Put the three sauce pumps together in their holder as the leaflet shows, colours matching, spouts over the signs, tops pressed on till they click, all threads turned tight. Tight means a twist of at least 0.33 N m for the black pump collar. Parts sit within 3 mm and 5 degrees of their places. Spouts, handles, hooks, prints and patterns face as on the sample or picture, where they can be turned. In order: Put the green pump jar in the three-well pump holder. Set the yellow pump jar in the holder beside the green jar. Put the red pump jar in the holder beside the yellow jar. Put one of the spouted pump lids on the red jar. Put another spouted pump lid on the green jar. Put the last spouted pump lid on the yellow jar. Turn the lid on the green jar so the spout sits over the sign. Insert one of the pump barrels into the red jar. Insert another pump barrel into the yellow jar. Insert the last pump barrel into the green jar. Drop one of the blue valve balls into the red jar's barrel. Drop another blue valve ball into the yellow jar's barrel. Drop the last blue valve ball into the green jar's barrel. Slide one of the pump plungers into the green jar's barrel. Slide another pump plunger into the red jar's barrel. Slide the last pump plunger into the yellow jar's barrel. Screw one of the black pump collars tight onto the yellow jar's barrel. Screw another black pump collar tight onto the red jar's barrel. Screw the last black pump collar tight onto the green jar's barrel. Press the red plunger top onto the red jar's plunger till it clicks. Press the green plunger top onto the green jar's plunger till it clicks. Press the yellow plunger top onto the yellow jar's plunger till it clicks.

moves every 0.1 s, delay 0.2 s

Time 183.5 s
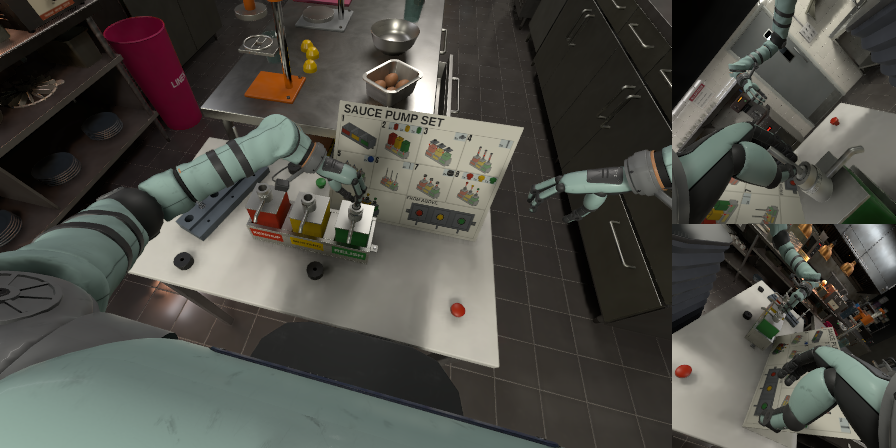C559 R600606321500600500412500548044t512511605i518567606m503567606e632569240 L511626343534594492409535523000t512463603i522451606m505457604e419593309 E514557

Lt502494498i498506498m500501499
Lt502493497
Lt502492497i498507497m499502499
Lt502491497i498508497m499503499
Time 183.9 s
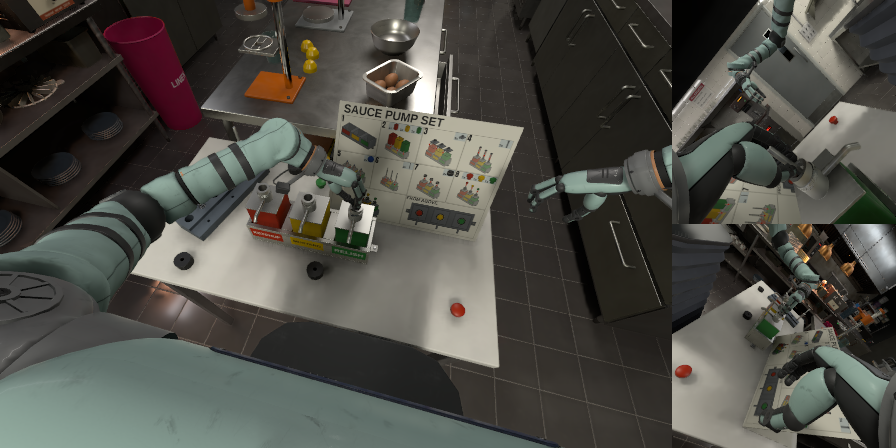C559 R600606321500600500412500548044t512511605i518567606m503567606e632569240 L511627343534594492409535523000t512463604i521450606m505458604e419593309 E514557

hold
hold
hold
hold
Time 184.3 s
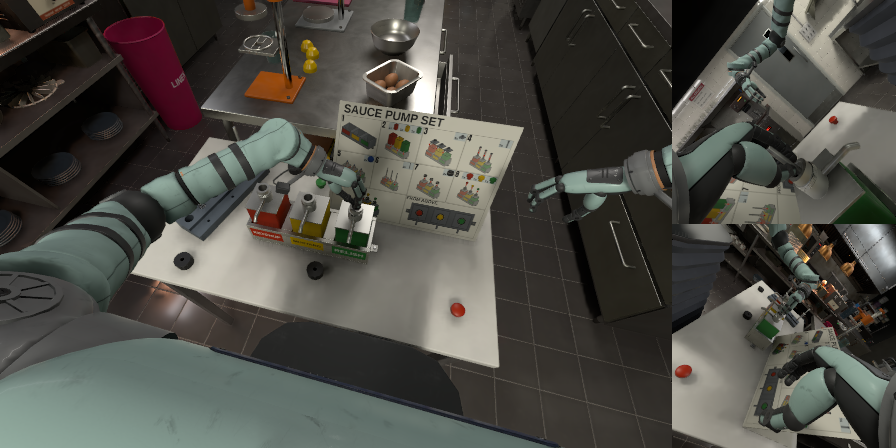C559 R600606321500600500412500548044t512511605i518567606m503567606e632569240 L511627343534594492409535523000t512462603i521450605m504458604e419593309 E514557

hold
hold
hold
hold
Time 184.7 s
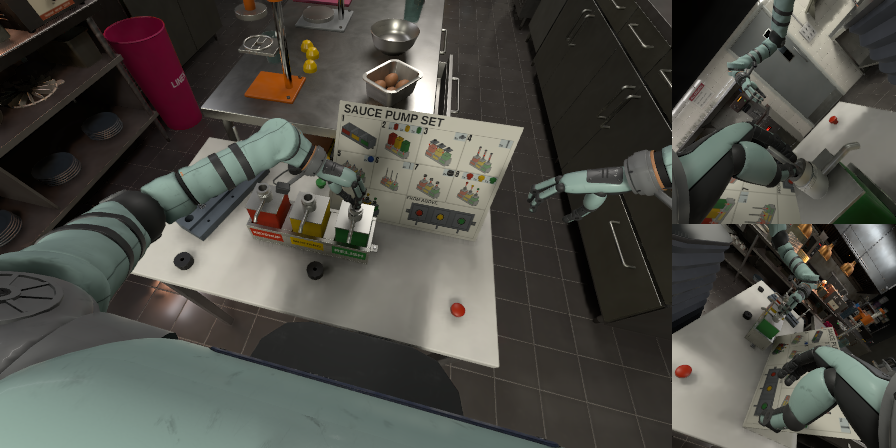C559 R600606321500600500412500548044t512511605i518567606m503567606e632569240 L511627343534594492409535523000t513462604i521450605m504458604e419593309 E514557

hold
hold
hold
L500499499t501496498i499505498m500502499
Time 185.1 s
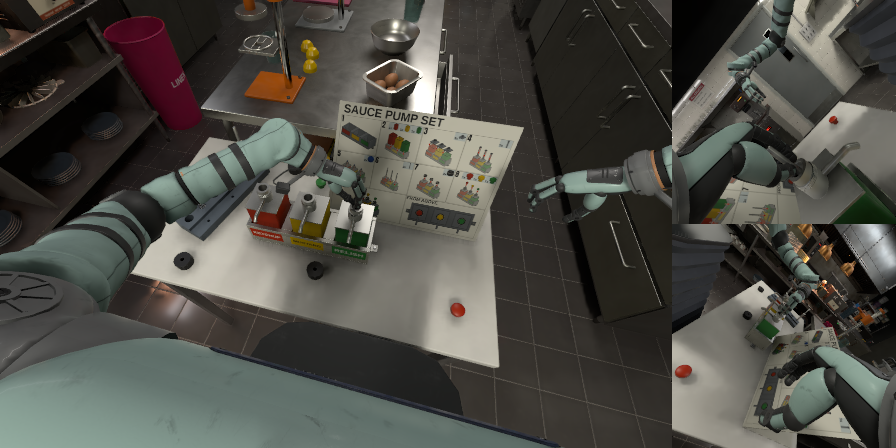C559 R600606321500600500412500548044t512511605i518567606m503567606e632569240 L511627343534594492409535523000t513462604i521450605m504458604e419593309 E514557

L500498499t500499500i500501500m500501500
Lt500501500i500499500m500499500
L499497499t500501500i500498500m500498500
L499492499t500502500i500498500m500497500
L499487499t500503500i500498500m500497500
